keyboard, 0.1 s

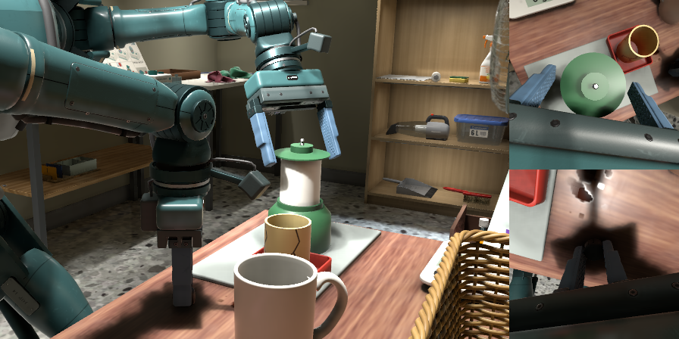R -79 297 608, 0 100 1, 7 1 -100, 25. L 71 170 784, 24 87 -43, -88 1 -48, 99. Camera 318, 0 24 97, 100 -2 0

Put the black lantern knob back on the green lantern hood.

R> r12 x6 L> a3 r8 w5 z7
